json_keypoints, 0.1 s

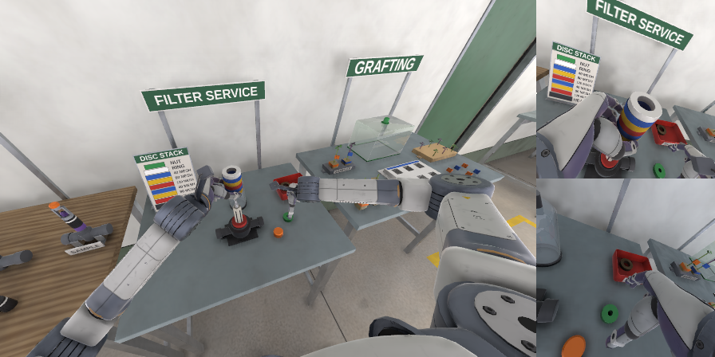R 555 -277 91, 6 12 -99, 90 -43 0, 96, tips 15 -13 123, 23 106 124, 6 106 125, -10 40 66, -21 39 59. L 556 -60 250, 27 -77 -57, -94 -33 0, 29, tips 14 -15 124, 16 -78 126, 5 -40 64, -10 -42 57, -22 -41 51. Base. Camera 130 -29 649, 71 -26 -65, -34 -94 0
{"right": {"points": [547.5, -291.8, 210.0, 502.5, -252.2, 91.0, 607.0, -302.5, 91.2], "thumb": [15.1, -12.7, 122.7], "index": [23.4, 106.1, 124.0], "middle": [6.3, 105.9, 125.2], "ring": [-9.8, 40.2, 66.0], "little": [-21.1, 39.0, 59.5]}, "left": {"points": [523.5, 33.1, 319.1, 533.3, -67.7, 250.1, 579.7, -51.3, 250.3], "thumb": [14.5, -14.5, 124.0], "index": [15.7, -77.6, 125.5], "middle": [5.3, -39.9, 63.9], "ring": [-9.7, -41.5, 56.6], "little": [-21.9, -41.5, 51.1]}, "base": [0.0, 0.0, 0.000]}

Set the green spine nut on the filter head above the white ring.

{"right": {"points": [548.4, -291.2, 207.1, 504.5, -255.9, 87.9, 604.8, -298.9, 88.2], "thumb": [15.1, 2.3, 123.7], "index": [23.4, 92.1, 124.9], "middle": [6.3, 95.9, 125.2], "ring": [-9.8, 40.2, 65.9], "little": [-20.9, 39.0, 59.5]}, "left": {"points": [523.9, 34.0, 316.0, 540.6, -64.3, 247.2, 573.0, -52.9, 247.3], "thumb": [16.4, -37.6, 119.5], "index": [18.0, -52.8, 120.2], "middle": [5.3, -39.8, 64.0], "ring": [-9.8, -41.7, 56.4], "little": [-21.6, -41.5, 51.1]}, "base": [0.0, -0.1, 0.000]}
